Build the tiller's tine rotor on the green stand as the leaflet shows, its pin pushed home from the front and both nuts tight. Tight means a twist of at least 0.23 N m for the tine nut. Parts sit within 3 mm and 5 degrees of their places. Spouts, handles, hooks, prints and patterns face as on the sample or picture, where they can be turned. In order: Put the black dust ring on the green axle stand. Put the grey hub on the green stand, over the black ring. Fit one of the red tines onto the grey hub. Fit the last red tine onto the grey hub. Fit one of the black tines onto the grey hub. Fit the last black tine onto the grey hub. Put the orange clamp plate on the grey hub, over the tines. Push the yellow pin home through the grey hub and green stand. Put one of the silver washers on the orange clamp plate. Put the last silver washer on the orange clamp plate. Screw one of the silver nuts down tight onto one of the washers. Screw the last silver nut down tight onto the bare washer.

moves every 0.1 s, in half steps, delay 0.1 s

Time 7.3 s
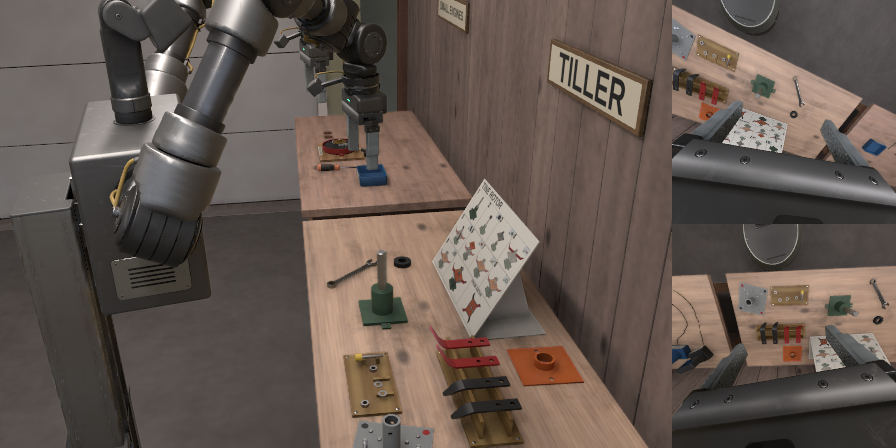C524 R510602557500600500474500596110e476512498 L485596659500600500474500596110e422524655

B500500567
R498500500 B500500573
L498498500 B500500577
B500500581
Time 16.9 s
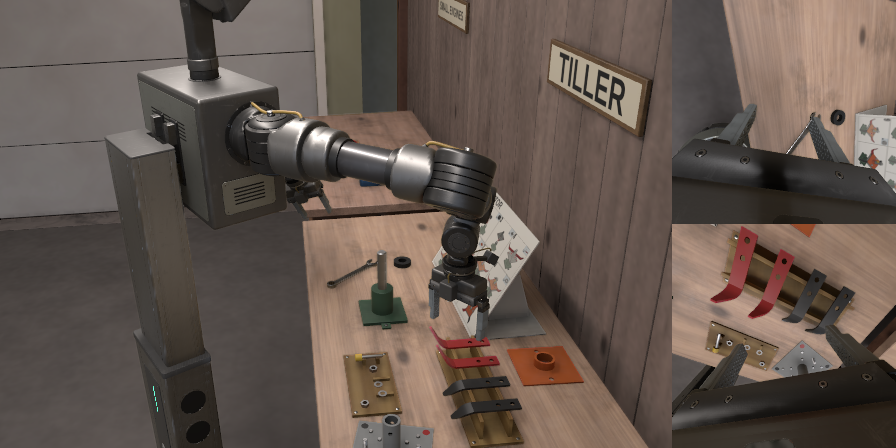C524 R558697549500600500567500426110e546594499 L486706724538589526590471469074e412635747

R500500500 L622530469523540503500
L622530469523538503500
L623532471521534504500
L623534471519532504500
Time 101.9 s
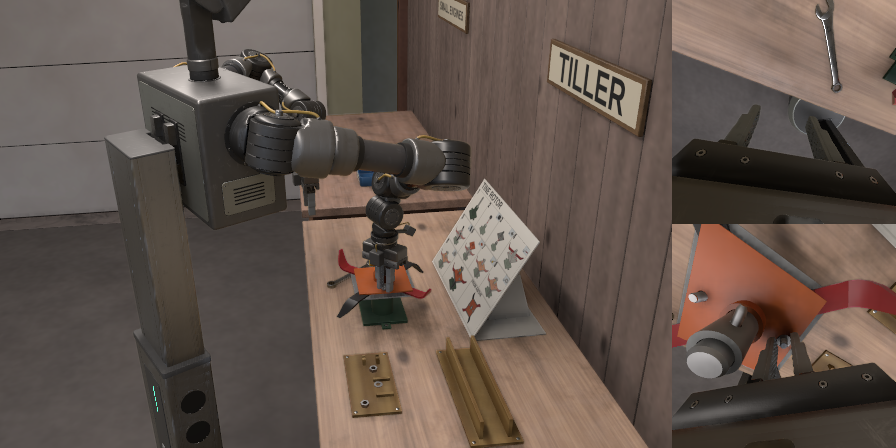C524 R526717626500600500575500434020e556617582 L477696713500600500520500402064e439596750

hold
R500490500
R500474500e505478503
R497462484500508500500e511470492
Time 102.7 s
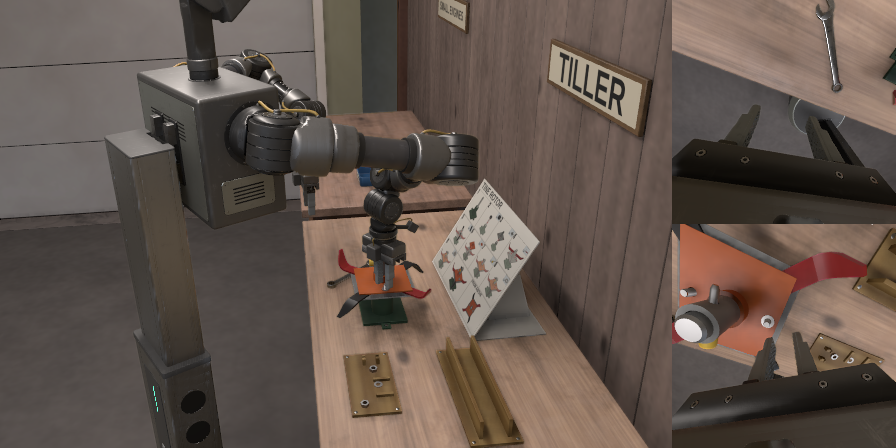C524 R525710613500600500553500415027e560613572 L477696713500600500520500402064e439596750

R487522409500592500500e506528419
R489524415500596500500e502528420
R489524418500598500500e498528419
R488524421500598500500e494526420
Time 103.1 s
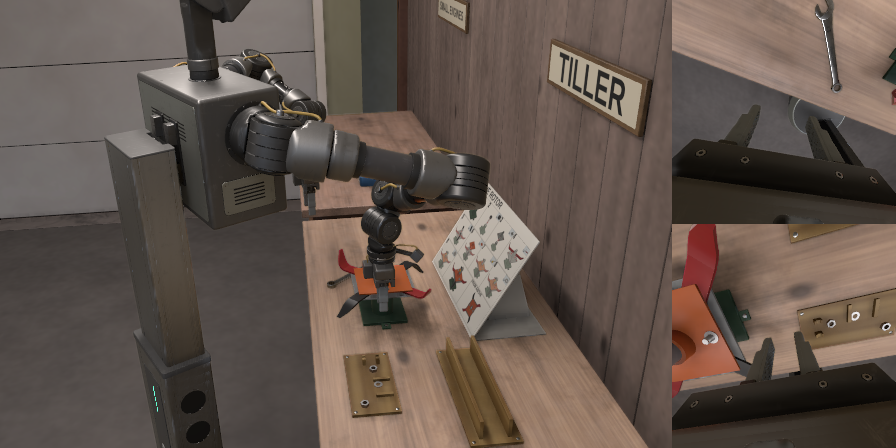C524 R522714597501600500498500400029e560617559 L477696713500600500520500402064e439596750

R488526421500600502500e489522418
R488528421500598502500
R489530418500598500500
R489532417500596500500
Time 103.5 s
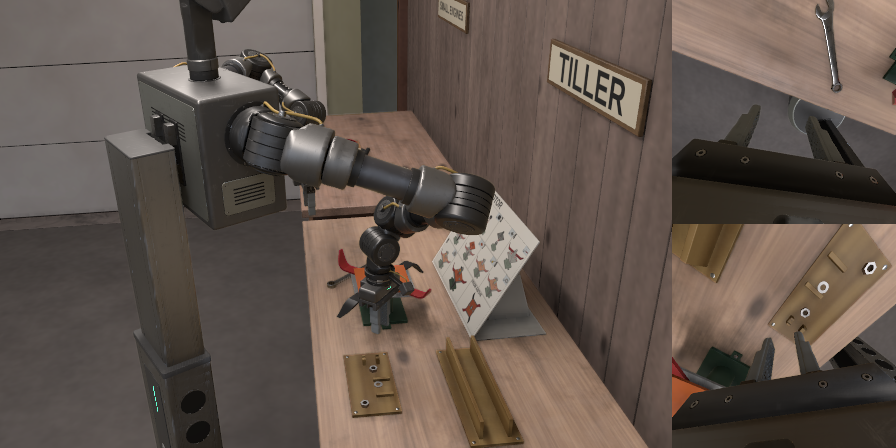C524 R520719581500600500435500424029e558622542 L477696713500600500520500402064e439596750

R489536415500594500500
R489542418500586500500
R491548428500570500500
R493550446500548500500e470514445
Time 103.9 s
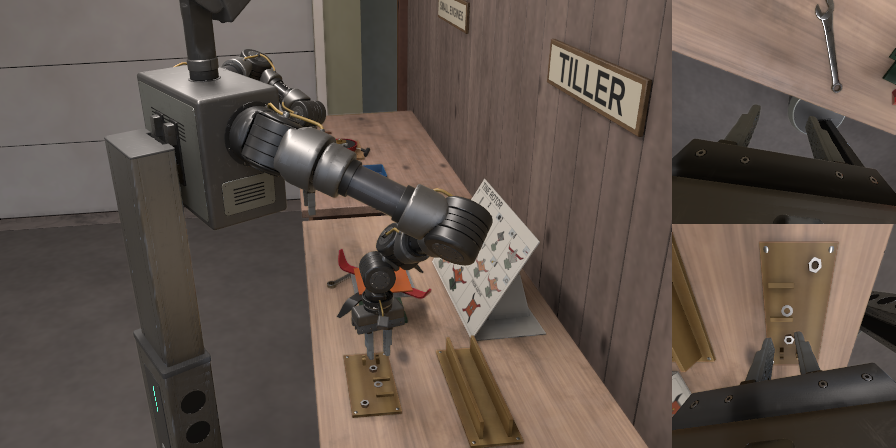C524 R517727565500600500402500478029e551626522 L477696713500600500520500402064e439596750

R496546472500524500500
R498532492500508500500
R500514500
hold
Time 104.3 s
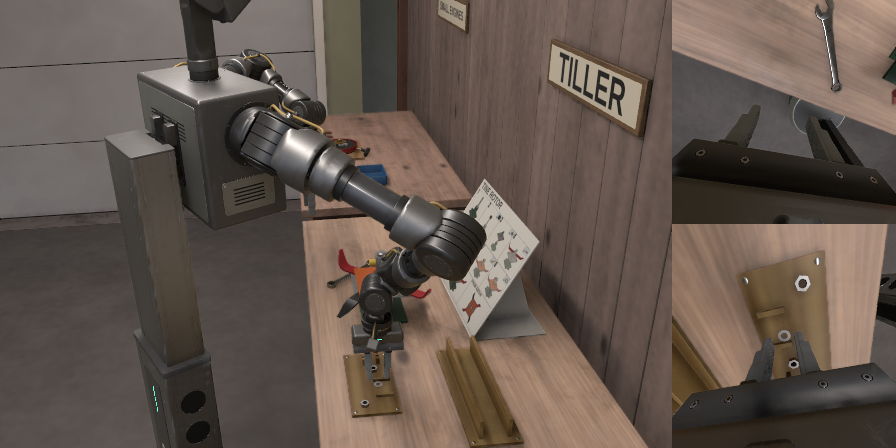C524 R516735559500600500400500494029e547630515 L477696713500600500520500402064e439596750

hold
hold
R500514500
R500528502
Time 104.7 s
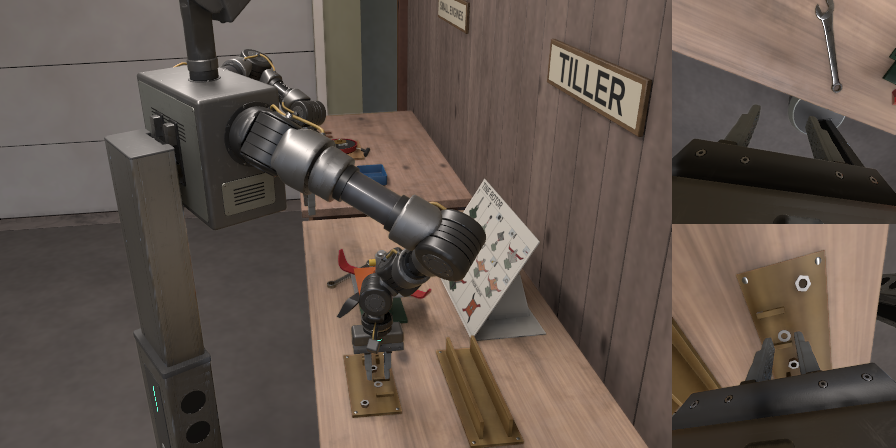C524 R517735559500600500400500494029e547630515 L477696713500600500520500402064e439596750

R498534502500500502500
R498526502
R500516500
hold
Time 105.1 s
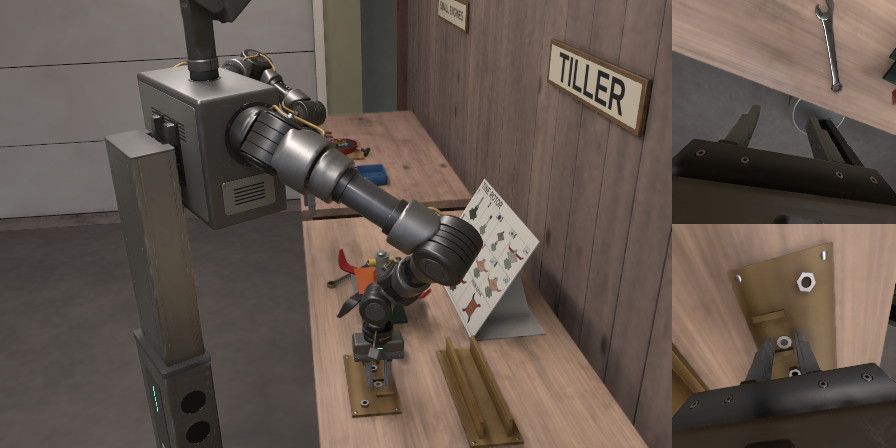C524 R516741560500600500400500494029e545633516 L477696713500600500520500402064e439596750

hold
R500502498500500500486
hold
hold
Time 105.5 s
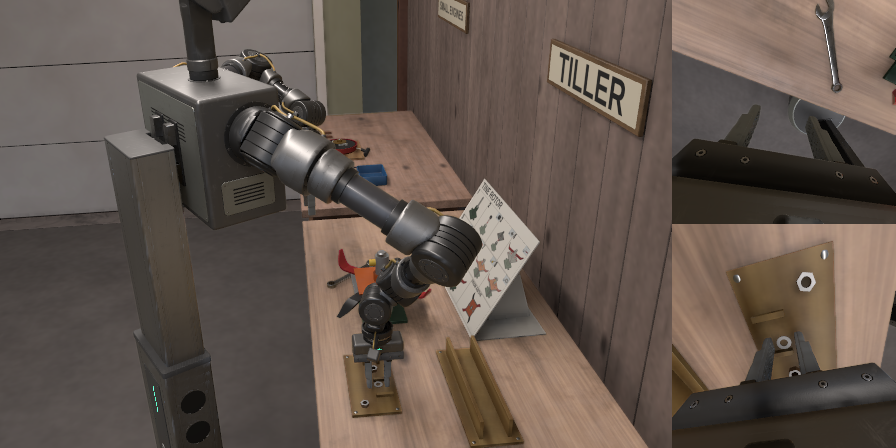C524 R516741560500600500400500494029e545633516 L477696713500600500520500402064e439596750

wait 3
R500502500500500500496
hold
hold
R500482500
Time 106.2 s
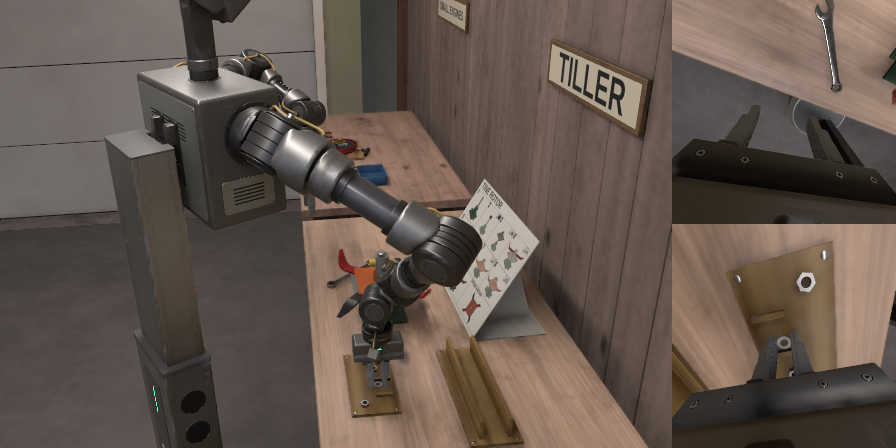C524 R516741560500600500400500494019e545633516 L477696713500600500520500402064e439596750

R501460504
R502434522500502500500
R503420544500506500500e536466544
R505412573500510500500
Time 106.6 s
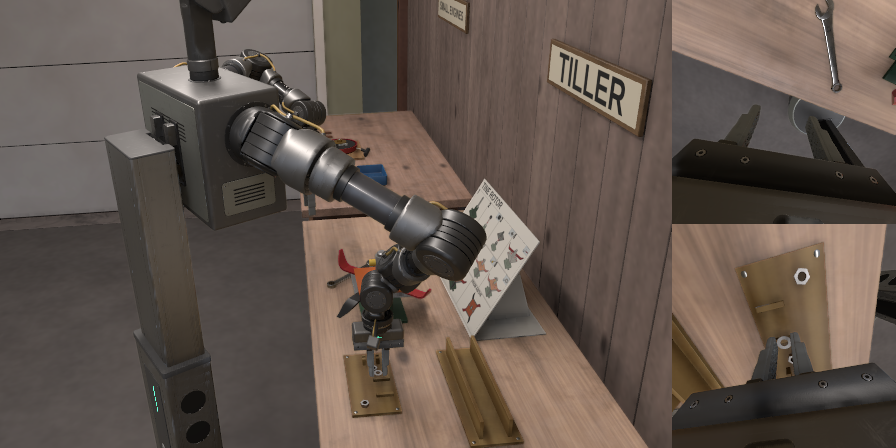C524 R517732562500600501400500495019e547630515 L477696713500600500520500402064e439596750

R508414596498514500500
R509420613498516500500
R510426620498518500500
R509434623498520500500e530440657
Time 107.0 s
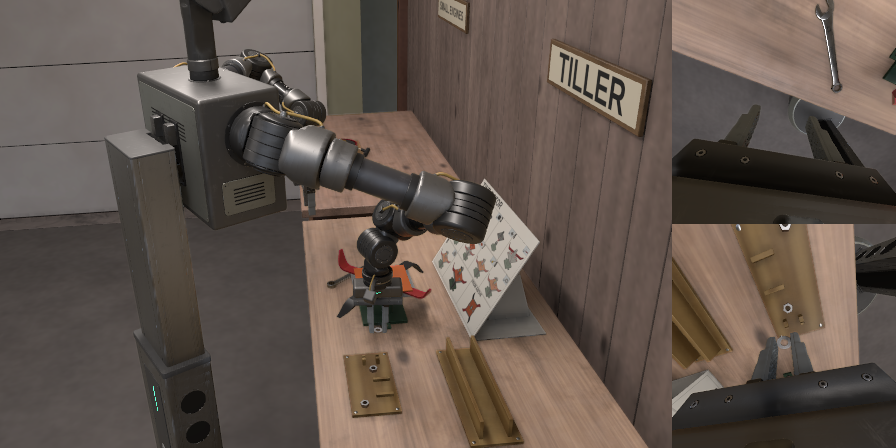C524 R519715582500600501400500505019e557623536 L477696713500600500520500402064e439596750

R509438623498522500500e519428653
R509438625500522500500e504424640
R507440623500522500500e493422626
R507438625500522500500e486426613
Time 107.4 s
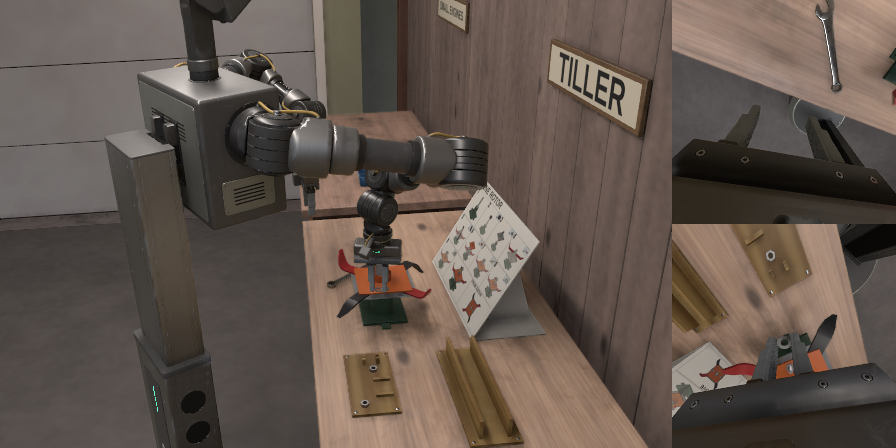C524 R521702607500600500402500520019e561611566 L477696713500600500520500402064e439596750

R507442625500522500500e479444598
R510452627502522500500e473462587
R510468629502520500500e467476586
R509508623502518500500e459506588
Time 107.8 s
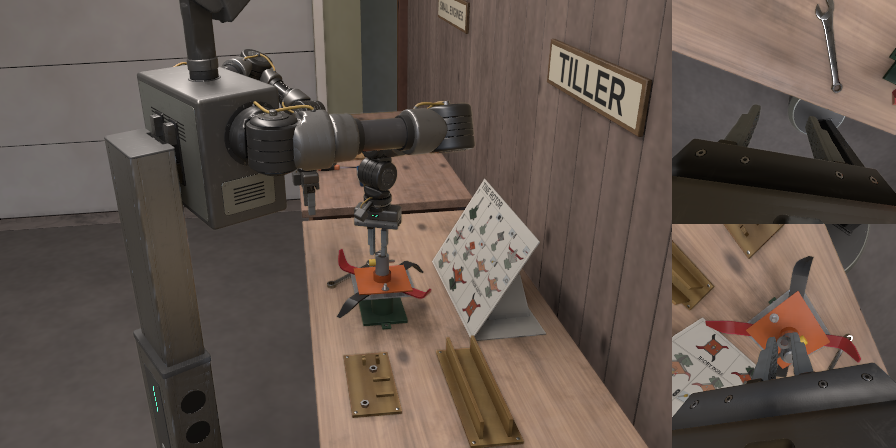C524 R523691633500600500406500535019e558598587 L477696713500600500520500402064e439596750

R507550605500514500500
R505582573500510500500
R504590538502506500500
R502580510
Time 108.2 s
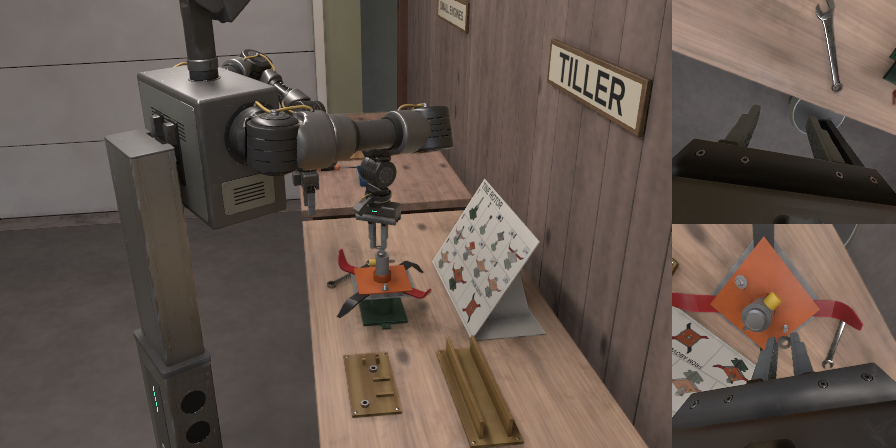C524 R524702652499600499410500544019e549603603 L477696714500600500520500402064e439596750

R502558500
R501530496
hold
hold
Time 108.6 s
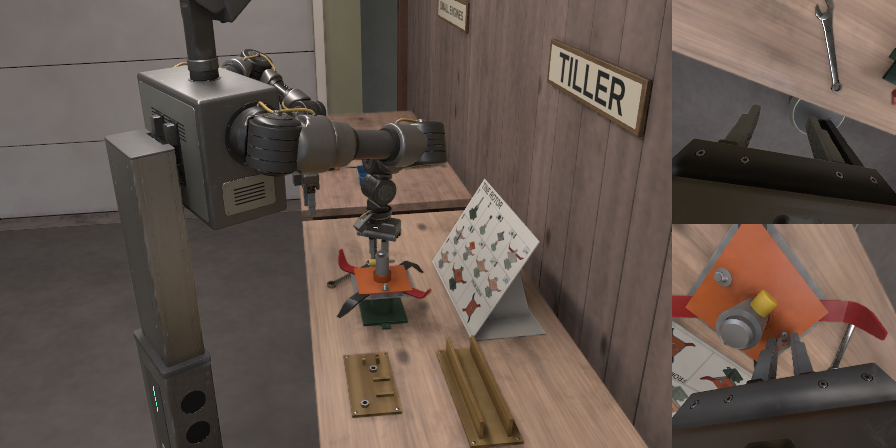C524 R525711652500600500410500544019e547612604 L477696713500600500520500402064e439596750

hold
hold
R500512498500502500500
R500522498
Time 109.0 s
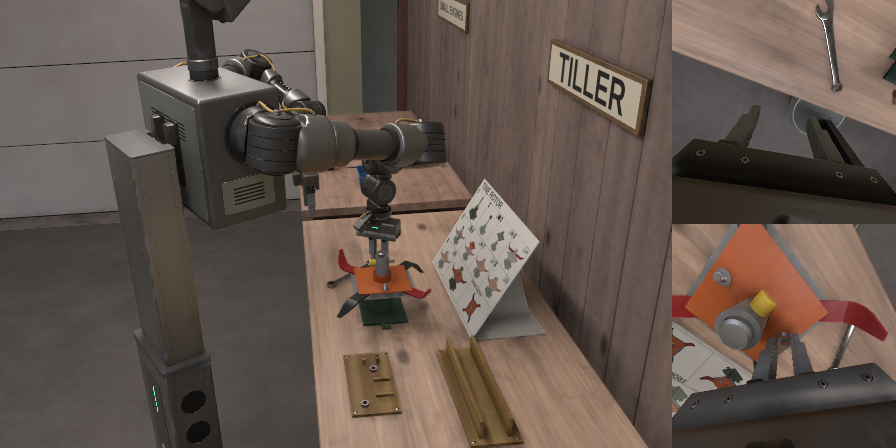C524 R525712652500600500410500544019e547612604 L477696713500600500520500402064e439596750

R500526500
R500524500
R500522500
hold
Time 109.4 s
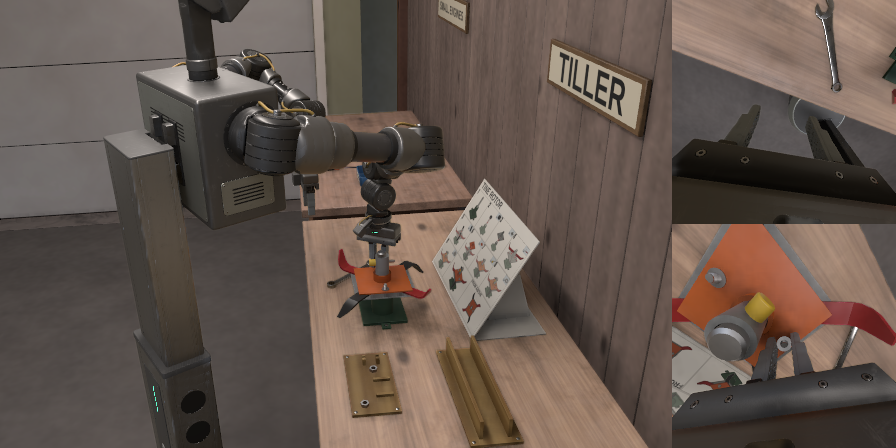C524 R525715652500600501411500545020e546615604 L477696713500600500520500402064e439596750

hold
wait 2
R500504500
R500502500498500500500
R500500500496500501500
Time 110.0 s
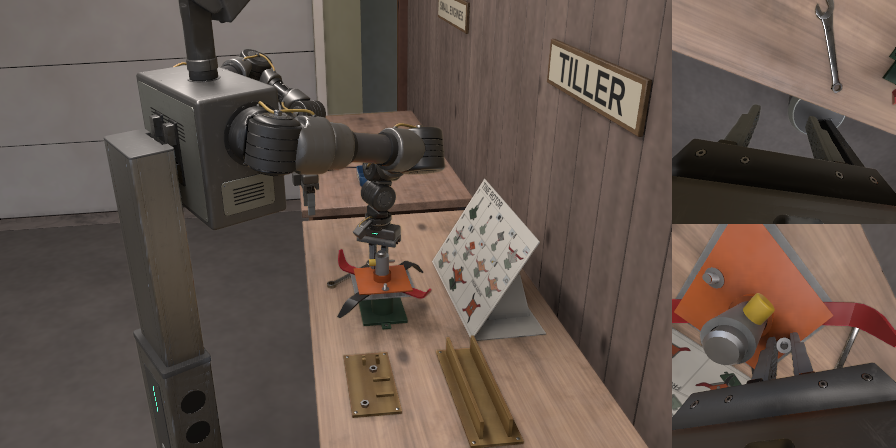C524 R525716652500600500411500545019e546616604 L477696713500600500520500402064e439596750

R500500498493500504500
R500500498489500504500
R500500498485500507500
R500498498483500508500
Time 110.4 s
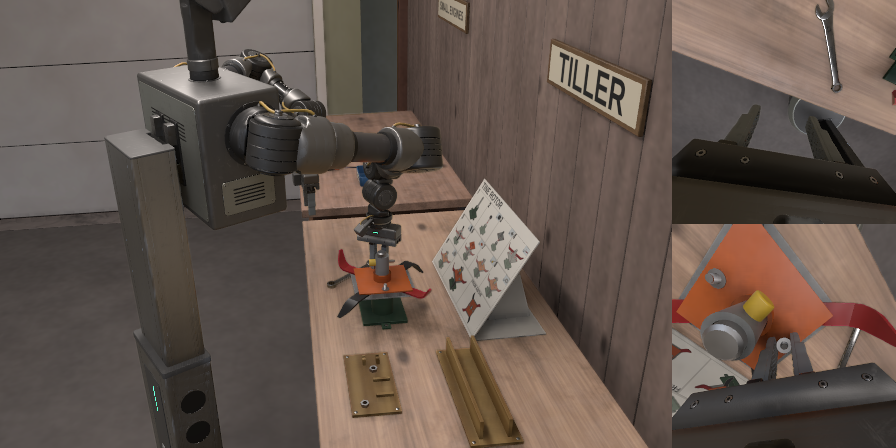C524 R525716652498600495411500545019e544616606 L477696713500600500520500402064e439596750

R500498498482500510500
R500498498482500510500
R500498498480500510500e464496542
R500498498479500508500
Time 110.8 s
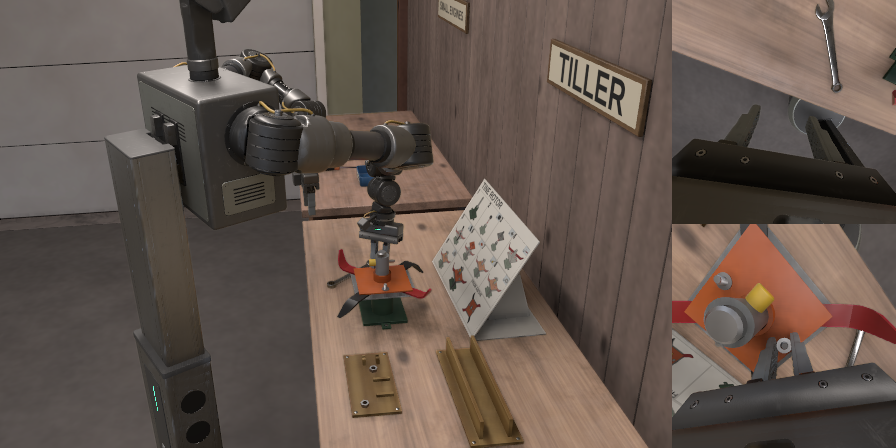C524 R525715652491598483411500545019e539616613 L477696713500600500520500402064e439596750

R500498498479500508500e451498549
R500500498481500508500
R502500498481500508500
R500504492481500508500
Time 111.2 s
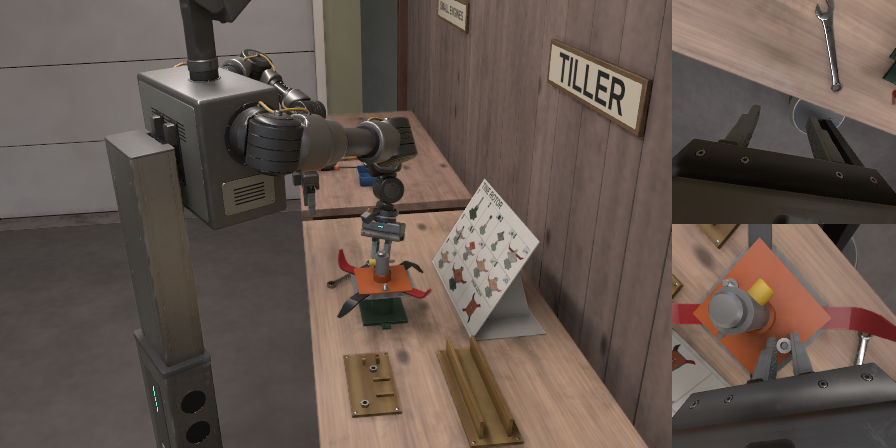C524 R524715652484593468411500545019e527617625 L477696713500600500520500402064e439596750

R500500498483500508500e418524547
R498498502489500504500
R500496502495498503500e469498519
R500498498496500501500e493490507
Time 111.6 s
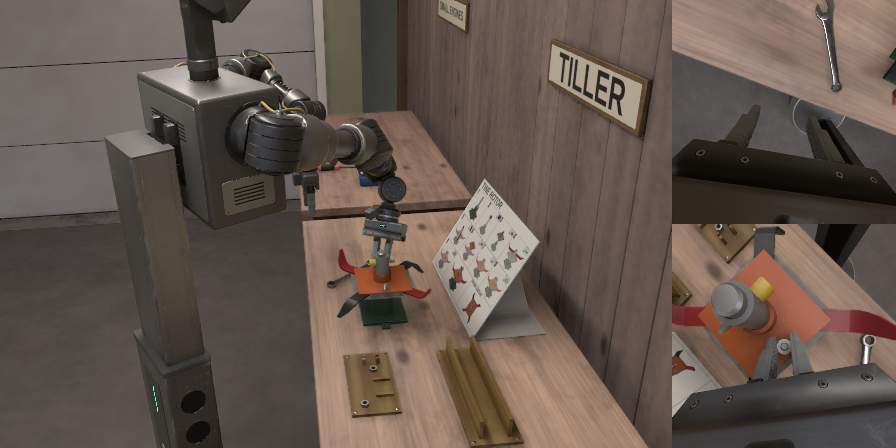C524 R524715651479589459411500546018e516620632 L477696713500600500520500402064e439596750

R502498498498500500500
hold
R500500498
R497500496
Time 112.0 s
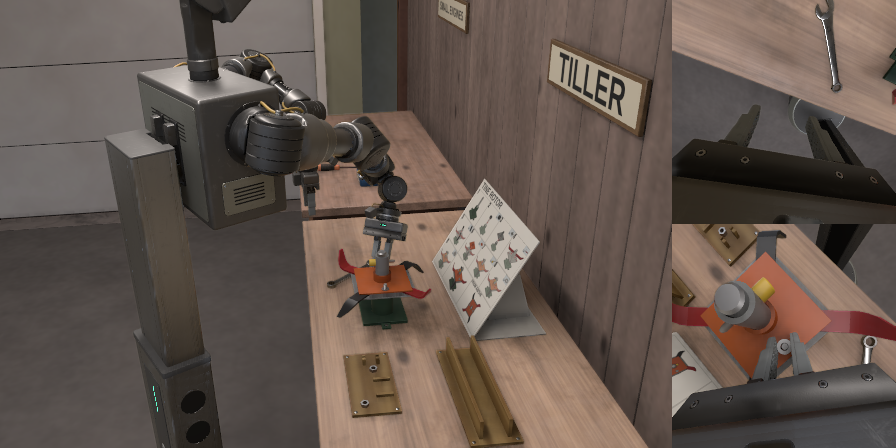C524 R524715651478588458411500545018e515619632 L477696713500600500520500402064e439596750

hold
hold
hold
hold
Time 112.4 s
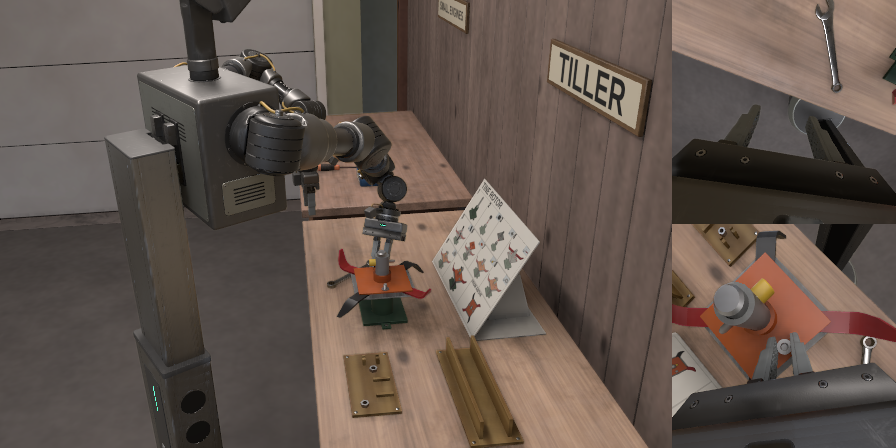C524 R524715651479588458411500545018e516618632 L477696713500600500520500402064e439596750

R500504498 L500504500
R500506498
L500504498
hold
hold
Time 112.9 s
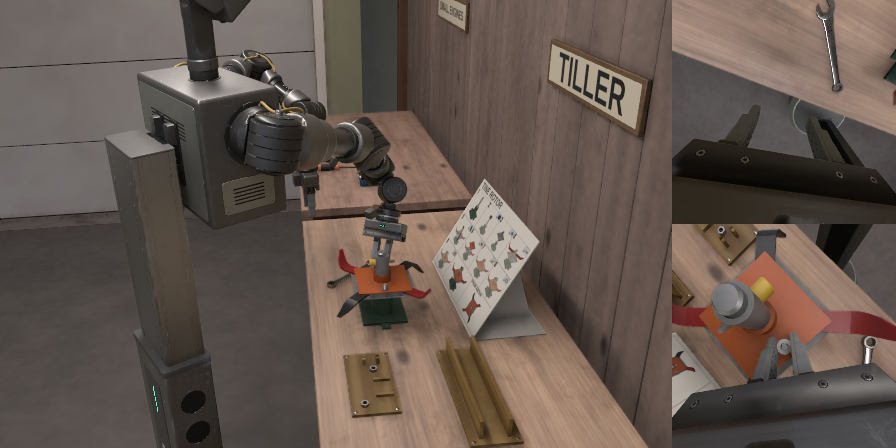C524 R524715651479588458411500545018e515619632 L477697713500600500520500402064e439597750

hold
R500502498498500500510
R500502498498500500507
Re500502500
hold
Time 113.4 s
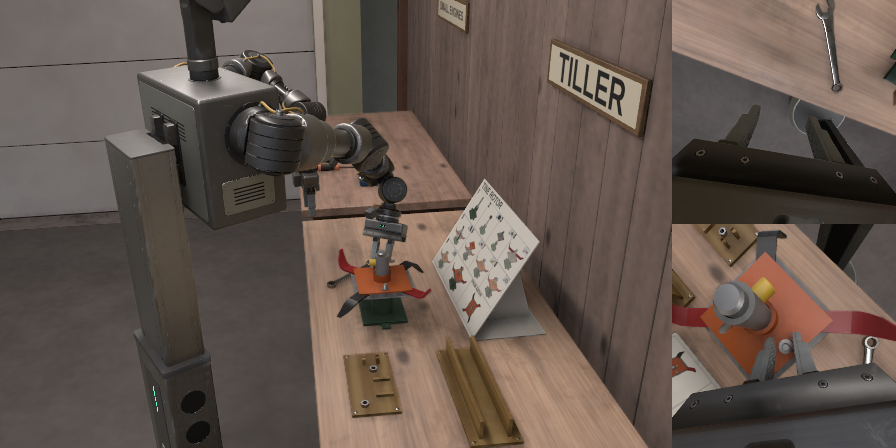C524 R524715651478588457411500545025e514620633 L477697713500600500520500402064e439597750

hold
hold
hold
R500482498
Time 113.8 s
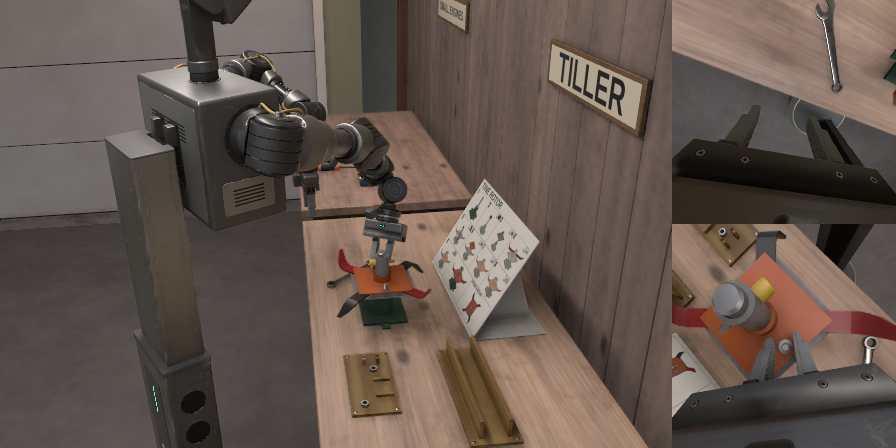C524 R524715651478588457411500545025e515620633 L477697713500600500520500402064e439597750

R500458498e537450492
R503426495e558420484
R503408487503496504500e570406475
R508398470510476510500
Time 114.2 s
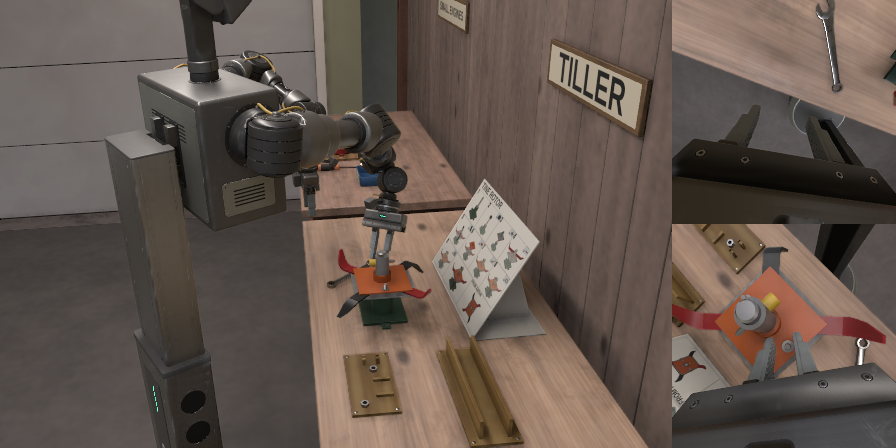C524 R524705650479588457411500545025e521611631 L477697713500600500520500402064e439597750

R510402449519452521500
R515436425526430527500
R518478407529418531500
R518512400529410531500
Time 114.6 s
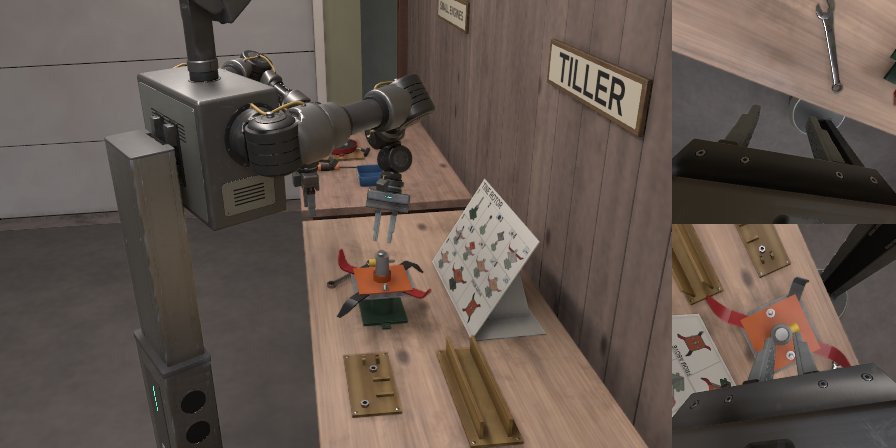C524 R526690639481591462402483508025e539591617 L477697713500600500520500402064e439597750

R516530409528410529500e562496412
R509538414528406527500e554518413
R504540420530404525500e549532408
R500540420527402521500e540534416
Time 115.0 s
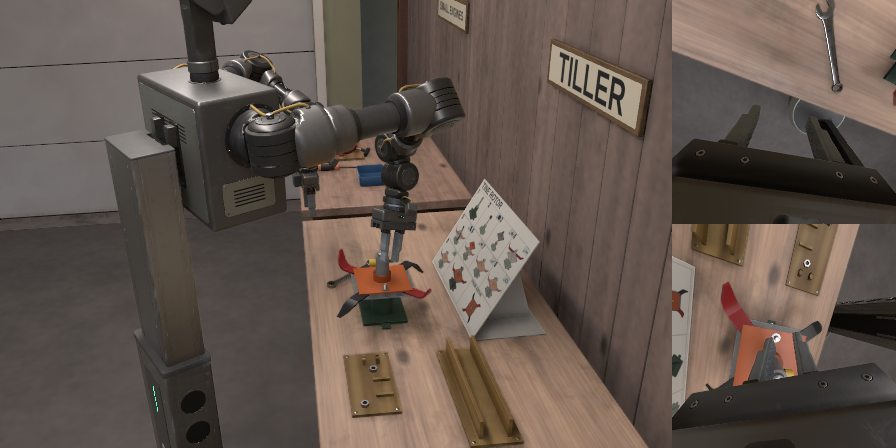C524 R529696620485595471423471443025e553589598 L477697713500600500520500402064e439597750

R496540421526402519500e536538415 Le498500500
R490538422526400517500e530550408
R484538424524400516500e525546411
R480538424523398512500e515552415
